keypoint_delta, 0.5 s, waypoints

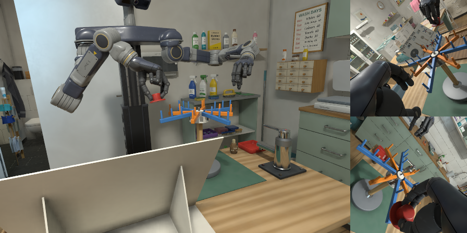R -70 86 693, 18 97 -18, 95 -12 28, 22, tips 15 28 124, 24 65 126, 6 65 125, -10 42 56, -22 42 51. L 268 81 880, -18 94 -30, 47 35 81, 40, tips 15 -19 125, 24 -74 125, 6 -74 125, -10 -40 66, -21 -39 59. Base. Camera 402, -1 23 97, 100 5 0

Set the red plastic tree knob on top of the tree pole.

R646496526488502531445512546t501515496i499492498m500492497r500500500l500500500 L500500500498498497502501504t500500500i500500500m499500501r500500499l500500500 B500500500
